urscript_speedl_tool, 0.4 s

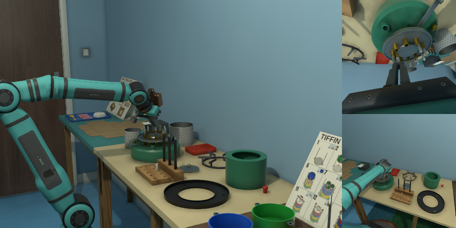R -83 437 1922, 33 77 55, -86 0 51, 7. Camera 614, 0 20 98, 100 2 0

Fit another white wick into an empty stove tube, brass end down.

speedl(in_tool([0.004, 0.001, 0.004, 0.00, 0.00, 0.00]), a=5)
rq_move(255)
